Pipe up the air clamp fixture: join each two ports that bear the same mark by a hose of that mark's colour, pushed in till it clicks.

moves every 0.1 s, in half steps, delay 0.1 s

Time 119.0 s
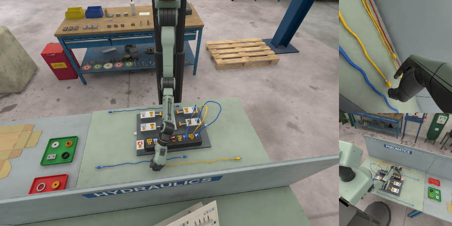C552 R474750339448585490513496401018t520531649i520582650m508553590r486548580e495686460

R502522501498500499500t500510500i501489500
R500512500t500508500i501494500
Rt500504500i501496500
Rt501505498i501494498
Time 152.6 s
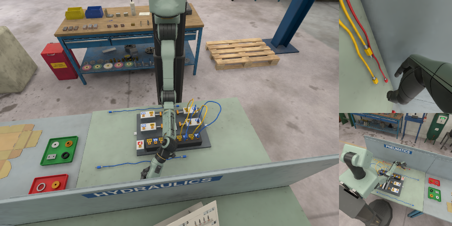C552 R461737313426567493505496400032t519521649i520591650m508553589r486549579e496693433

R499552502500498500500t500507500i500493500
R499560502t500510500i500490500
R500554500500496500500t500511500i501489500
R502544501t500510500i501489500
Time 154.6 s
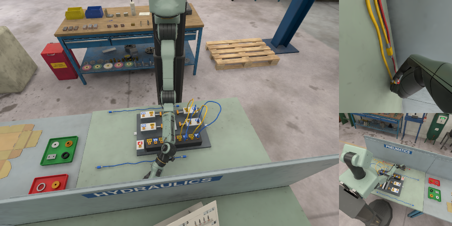C552 R461752314426567492507496400000t518543648i522569650m509552577r486551569e496692432

R493426502t507537483i508463481m500502498
R485406503501502498500r500501499
R476392504501504498500
R471386504503506500500
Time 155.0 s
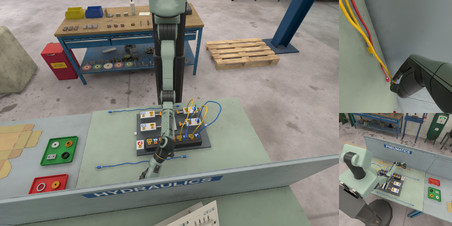C552 R458733315427568494506497400000t518543648i522569650m509554576r486552567e495694434

R468386507503506500500
R465384507503506500500
R461386509503506500500
R457388508501506498500
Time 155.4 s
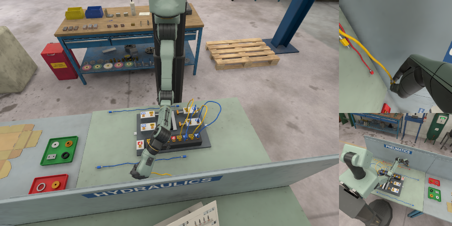C552 R451707317427568497502498400000t518543648i522569650m509554576r486552567e492690431

R457388508501506498500
R455388510503506500500
R455390510502506501500t509537483
R455388510500506500500
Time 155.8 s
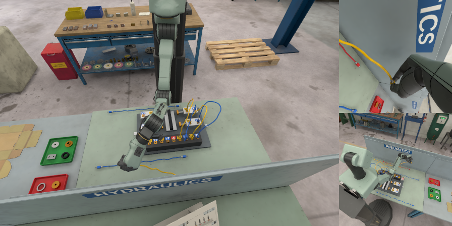C552 R442686318428569500499499400000t518543648i522569650m509554576r486552567e488685425

R458390509501506498500
R458388509501506498500
R455388510501506498500
R457390511
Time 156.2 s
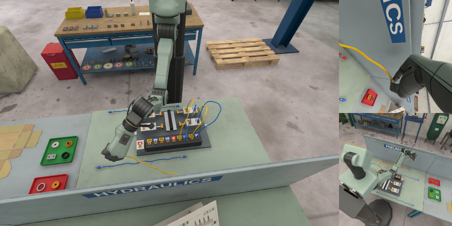C552 R431658321428570504494499400000t519543648i522569650m509554576r486552567e481670414

R457390511501504498500
R457390511501506498500
R453392510500508500500
R444402508500510500500
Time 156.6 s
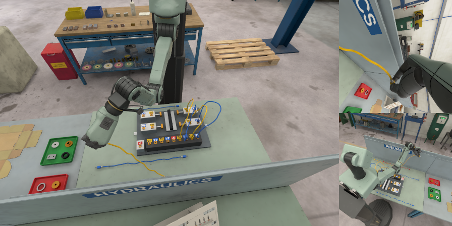C552 R421634324429570507490500400000t519543648i522569650m509554576r486552567e474654406

R421428504500518500500
R398458501500526500500
R389484499498528499500
R389496499497528500500
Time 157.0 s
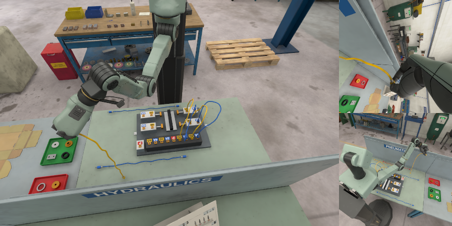C552 R401623325432571520473501404000t519543648i522569650m509554576r486552567e464637403

R400502498499526502500
R416500498499524502500
R432500498499518502500
R447500498499514502500
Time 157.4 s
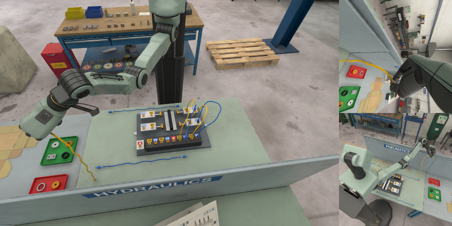C552 R381623325437571532455501411000t519543648i522569650m509554576r486552567e456622404

R466502497499508502500
hold
hold
R503502497
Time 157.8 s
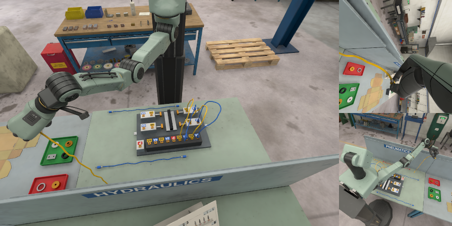C552 R377623325438571535452501412000t519543648i522569650m509554576r486552567e454617404

hold
hold
hold
hold
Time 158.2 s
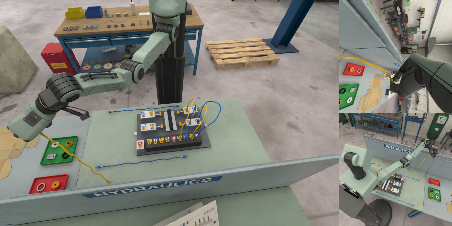C552 R377623325438570534452500412000t519543648i522569650m509554576r486552567e454618404

hold
B496500499
B486500497
B474500493
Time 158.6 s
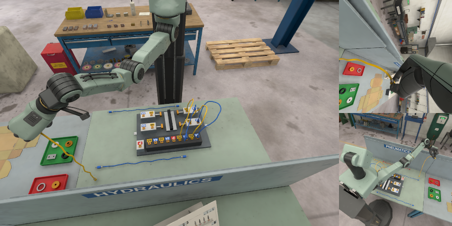C552 R376624326438570535452501412000t519543648i522569650m509554576r486552567e454618407

B464500490
B455501488
B449501486
B446501487
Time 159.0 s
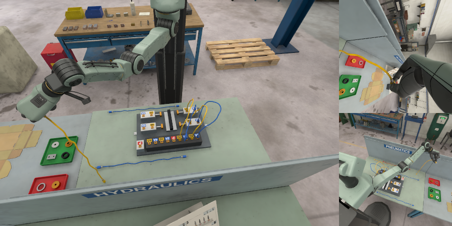C552 R370623352439570537448500414000t519543648i522569650m509554576r486552567e451618427

B447501488
B450501488
B455500489
B463500491
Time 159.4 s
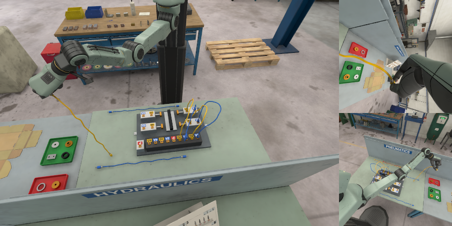C552 R365623379441571539445500416000t519543648i522569650m509554576r486552567e449618451

B474500492
B485500495
hold
Rt509537482
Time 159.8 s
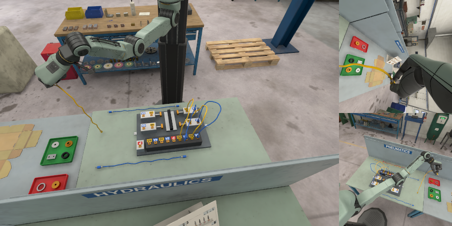C552 R363623389441571540444500417000t519543648i522569650m509554576r486552567e448618460

hold
hold
hold
hold
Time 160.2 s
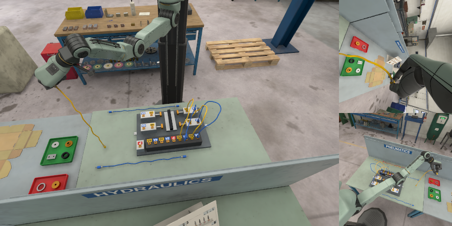C552 R363623388441570540444500417000t521543648i522569650m509554576r486552567e448618459

R500500500
hold
hold
hold
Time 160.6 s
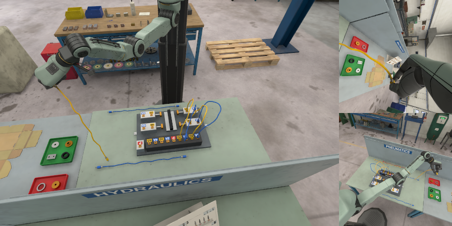C552 R363623388441570540444500417000t522543648i522569650m509554576r486552567e448618460

hold
R509516502497498495500
R516540503493494489500
R523564506492492485500
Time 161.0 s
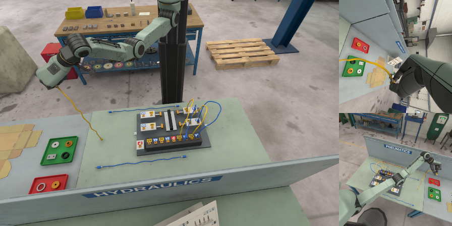C552 R365627388443574537446500416000t522543648i522569650m509554576r486552567e447623460

R529578509488490480500
R536592509486488476500t506537483
R539600512486486473500
R539604512486486473500
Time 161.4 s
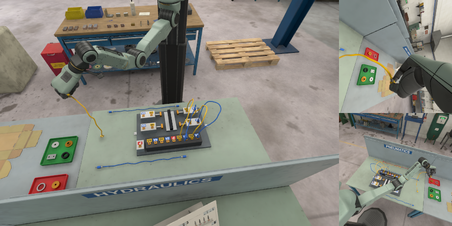C552 R372644389452584526453500412000t521543648i522569650m509554576r486552567e447639464

R539604509487486471500
R539606509489486470500
R538604511489486470500
R539606512489486470500
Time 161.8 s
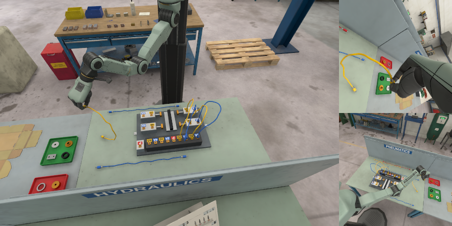C552 R383671391471595511465500406000t521543648i522569650m509554576r486552567e446662475

R538606511489486470500
R539606509490486468500
R538604511492486470500
R550596518493486468500
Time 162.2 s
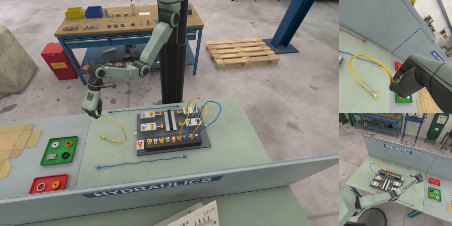C552 R393694393492600502475500403000t521543648i522569650m509554576r486552567e447674484

R562582528493484465500t505536483i508462480
R576554543494484466500
R584530555494486469500
R591518560496486468500
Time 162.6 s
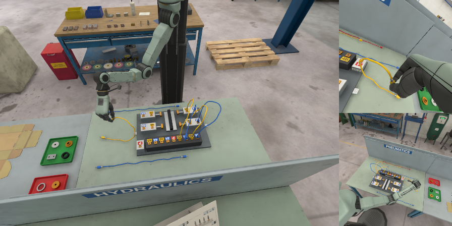C552 R410707402515599498487500401000t521543648i522569650m509554576r486552567e451686494

R593518560497486466500
R592518558498486467500
R590520557501484467500
R590520557501484467500
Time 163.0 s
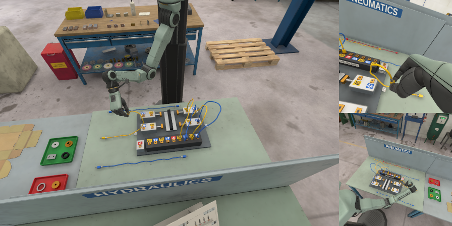C552 R431711415538592499498499400000t521543648i522569650m509554576r486552567e457696505

R593520557501486467500
R593522557501486467500
R589530556503486469500
R572546545503486474500
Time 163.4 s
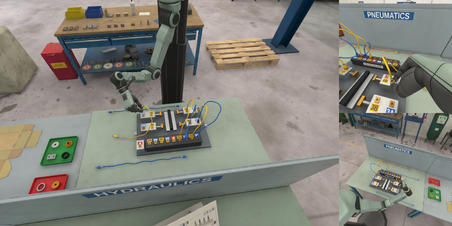C552 R452716428558581504508499400000t521543648i522569650m509554576r486552567e466705515

R552558531504488477500
R527556515
R509544505501498496500
R502522501
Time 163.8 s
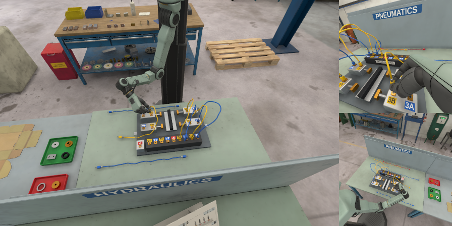C552 R460727432566575508513500401000t521543648i522569650m509554576r486552567e470708520

R500506500
hold
hold
hold
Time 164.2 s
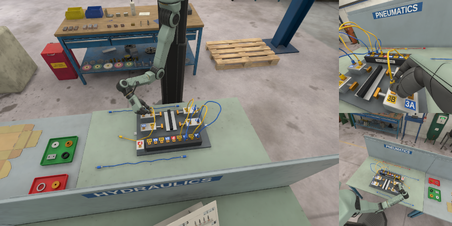C552 R460728432566575509513500401000t521543648i522569650m509554576r486552567e470708520

hold
R500508503497500500500
R502516504496500499500
R502516504496500499500
R499514504494500501500
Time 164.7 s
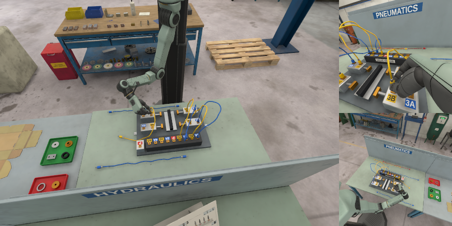C552 R460730433566575507513498401000t521543648i522569650m509554576r486552567e471708521

R500514503t504536483
R500514503
R500516503
R502518504
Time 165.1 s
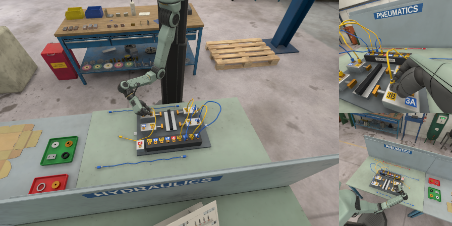C552 R460733433566575506513495401000t521543648i522569650m509554576r486552567e472709522

R503516503
hold
hold
R502518504
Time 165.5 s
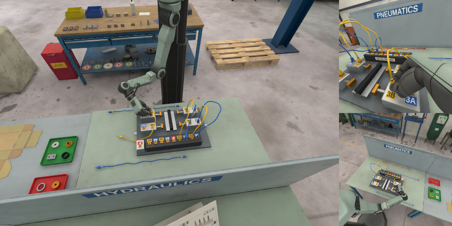C552 R460734434566575505513495401000t521543648i522569650m509554576r486552567e472709522

R505524507
R505528509
R505528512
R508526512
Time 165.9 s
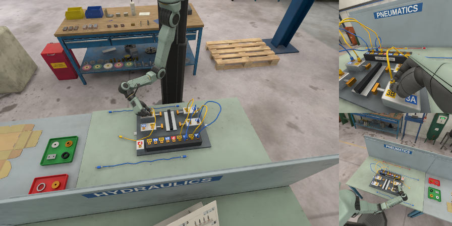C552 R460736434566575504513494401000t521544648i522570650m509554576r486552567e472709523

R511526509
R509526505
R507528504
R505528507
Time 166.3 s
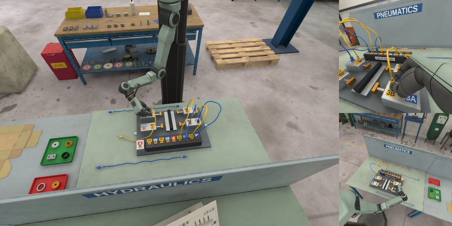C552 R460736434566575504513494401000t522545647i522570650m509554576r486552567e472709523

R502530510
R505530509
R508528509
R509526508
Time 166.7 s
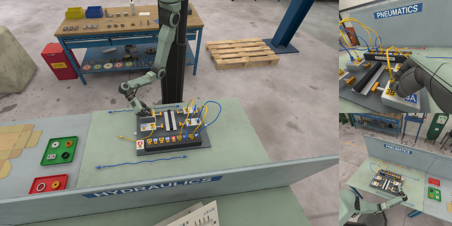C552 R460736434566575504513494401000t524546647i522571651m509554576r486552567e472709523

R509526508
hold
hold
R505514504
R500502500
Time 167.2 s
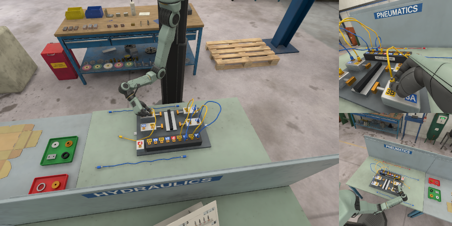C552 R460736434566575504513494401000t523546647i522572651m509554576r486552567e472709523

R500498500
R500496500
hold
R499498502
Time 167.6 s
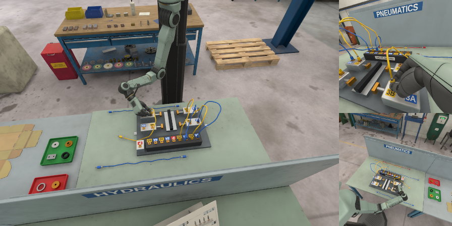C552 R460736434566575505513496401000t522545647i521571651m509554576r486552567e472709523

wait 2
R499500502t501518493i504479492
Rt501500500i500499500
R496498502t500499500i500501500
R493494499
R486486498t500499499i500499499
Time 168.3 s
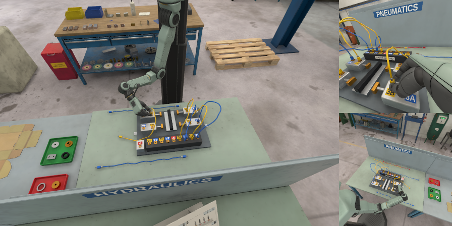C552 R459735434566575506513496401002t523543647i521574651m509554576r486552567e472709523

R477480499t500499500i500500499
R473472498499500502500t499495500i499504499m500500501r500500501
R473462498499500507500t498491501i499507500m500501504r500498505
R466440500499502517500t498488501i499509500m500498508r500497508
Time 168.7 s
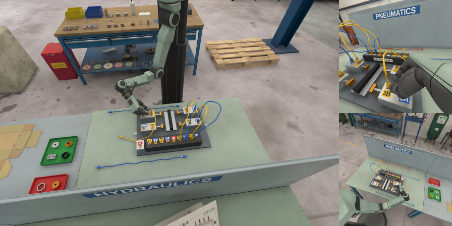C552 R454729434564577505513495401008t522539647i521577650m509555577r486551569e468707520

R461422504498502524500t498487501i499509500m499498510r500497508
R454414508496504536500t499487501i499510500m499499505r500499506
R450418513494504545500t499490501i499509500m499501504r500500504
R435442519495504550500m500500503r500500503
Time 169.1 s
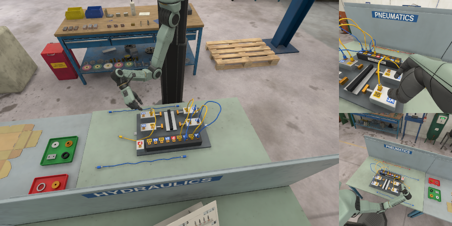C552 R442712435541591500511495401029t520524649i519589650m508553586r486548578e464705517

R415470523495504550500m500499504
R406488526496504549500m500500502
R400498526496504549500m500500501
R399500528496502549500
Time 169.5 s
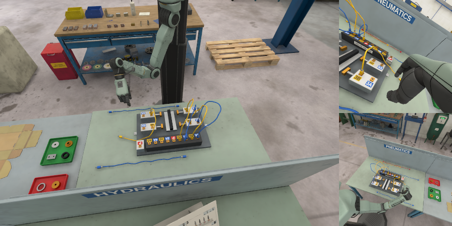C552 R421708441504600496509495401032t519521649i519592650m508553589r486548580e461704518

R399502528496504549500
R400504526496504549500
R402508527499504548500
R404518527497504550500
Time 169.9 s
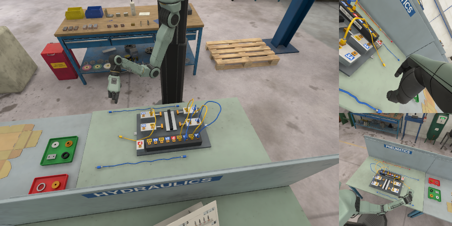C552 R396708447469595493508496400032t519521649i519592650m508553589r486548580e461705522

R414532522497504550500
R439562517496504546500
R465588510497502541500
R479598506498502537500
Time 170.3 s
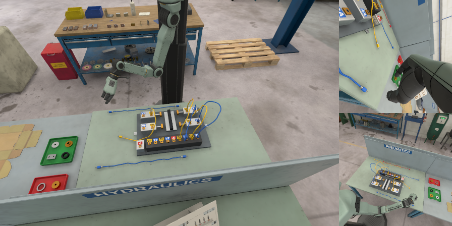C552 R381719451439579493507496400032t519521649i519592650m508553589r486548580e471711531

R482594506498502530500
R488580505499500520500
R496558502498500512500
R500534500
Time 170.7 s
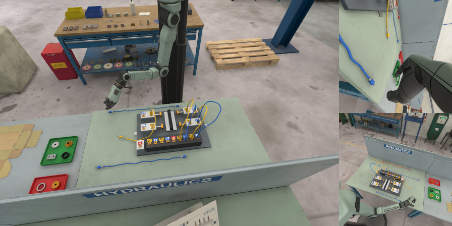C552 R377735452427568493506496400032t519521649i519592650m508553589r486548580e480713537

hold
R500504500
hold
hold
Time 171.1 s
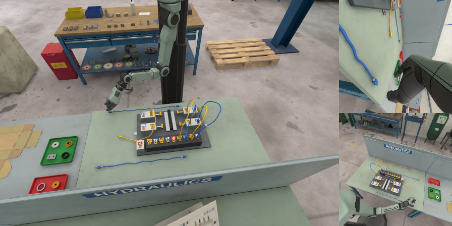C552 R377737452427568492506496400032t519521649i519592650m508552589r486548580e480714537

R499528502500496500500t500502500i500498500
R498554506500494503500t500505500i500495500
R496560507500492503500t500508500i501491500
R498556506500492500500t500510500i501489500
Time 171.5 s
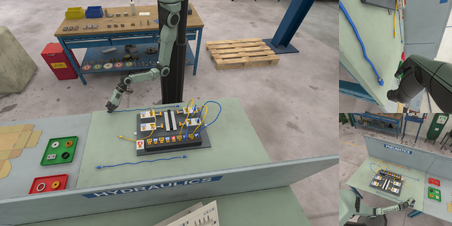C552 R376745452426567490510496401028t519524649i519589650m508552589r486548580e481714538

R500546503t500511500i501489500
R500534500t500511500i501489500
R500520500t500512500i501489500
R502512501t500504500i501494500
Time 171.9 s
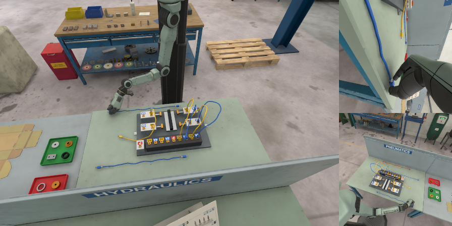C552 R376754452427567488512496401005t519539649i521574651m508553589r486548580e481714538

Rt500505500i500495500
Rt501505498i501494498
R500504500t502513495i502486495m500500497r500500497
Rt502516494i503482493m500500496r500500496
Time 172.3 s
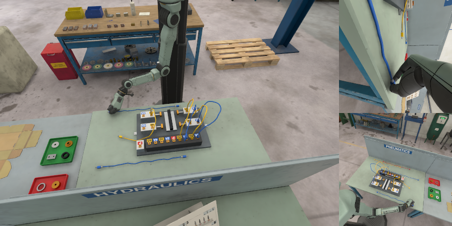C552 R376754452427567488512496401000t519542648i521571650m508553589r486548579e481714539

hold
Rt503522492i504477491m500500496r500500497
Rt504526490i505473488m500500496r500500497
Rm500500496r500500497
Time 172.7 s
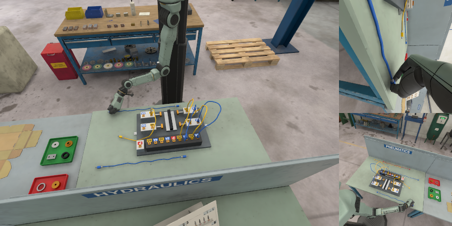C552 R376754452427567488512496401000t519543648i521570650m508553583r487548574e481714538

Rm500500496r500501497
Ri504474489m500500496r500501497
R502502501t505528488i505470486r500501497
R502484501500500500500t506535484i506464481m500501497r500501497
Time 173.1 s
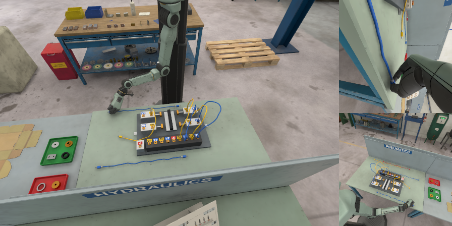C552 R376754452427567488512496401000t519544648i523570650m508553579r486549570e481714538

R502458501499502502500t506536483i506463480
R498424499496504505500t505530487i506469485m500501497r500501498
R497404497495508506500t505523492i504476490m500501497r500501498
R495390496492512506500t504515495i502482494r500501498
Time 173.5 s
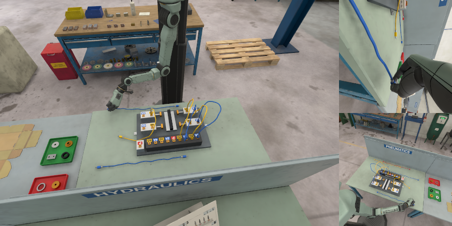C552 R376739453424564489509493401000t518544648i522570650m508554575r486551568e482714539

R495384493492512506500t505520493i504478492r500502499
R494382492492512506500t505524491i505475490m500500501r500501500
R492382494493514505500t505528489i505471487
R492382494493514505500t506531486i500468483
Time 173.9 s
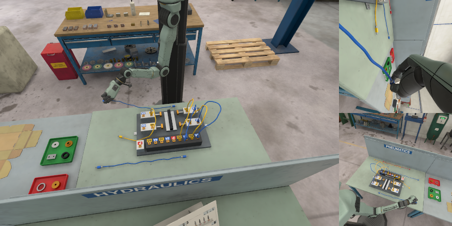C552 R375716451421561492501488401000t518545648i533567650m508555575r486552567e480713537

R492382494495514503500t510532485i495466481
R492382494495514503500t514534484i503463480
R491382492495514503500t515536483i506465481m500499500
R490382494495512503500t515531487i505470485
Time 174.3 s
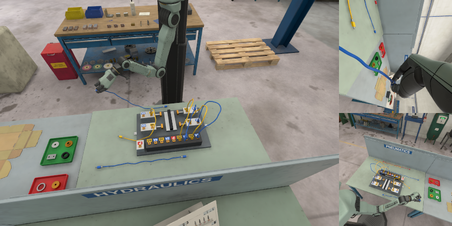C552 R372686450418558498490483402000t513544647i523568650m508555575r486552567e469709525

R492380494495512503500t514524491i503477490m500500498r500501499
R492382494494514501500t513517494i502484494
R491380492494514501500t509520493i503482493m500501500
R491380492494514501500t505518494i503484494m500500501r500499500
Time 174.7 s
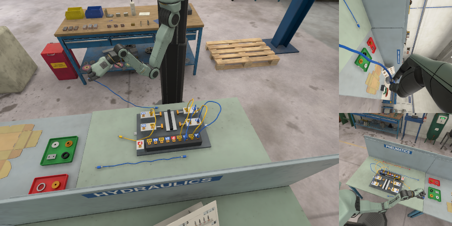C552 R370659449418557504480478404001t523542648i521569650m508555574r486553566e457700512

R492380494494514501500t502518494r500499501
R492380494496512502500
R490384487494512501500
R485404459494514498500
